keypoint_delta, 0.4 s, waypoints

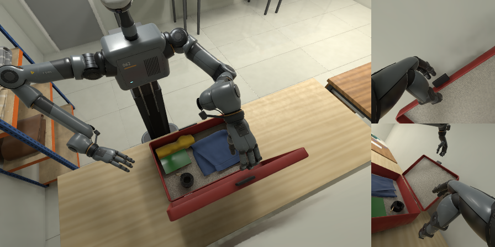R -334 850 316, 49 85 -18, 80 -52 -30, 96, tips 17 -13 121, 29 106 123, 6 107 124, -18 107 121. L 156 599 231, 11 96 -27, -38 29 88, 51, tips 17 -14 124, 27 -80 125, 6 -81 125, -16 -82 121. Base. Camera 1172, -3 85 53, 100 4 0

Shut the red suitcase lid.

R500500500t499499500i500500500m500500500r500500500 L514502463501499496497502504t500496500i500503500m500501500r500502500
